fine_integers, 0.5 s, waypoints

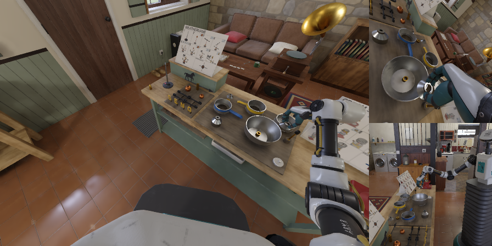R 559 -456 215, 1 -4 -100, 97 23 0, 25, tips 15 26 124, 23 65 125, 6 66 125, -10 42 56, -22 42 51. Base. Camera 72 7 733, 61 11 -79, 17 -99 -1
55854,-45568,21510,19210,24383,-413,2496,1538,2551,12400,2345,6520,12487,564,6574,12511,-1030,4185,5610,-2176,4218,5079,0,0,0

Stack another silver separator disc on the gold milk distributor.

52542,-57120,24535,19684,23744,-735,996,1538,3751,12200,2266,5960,12324,553,5977,12295,-1053,4208,5599,-2111,4201,5081,3,3,-1
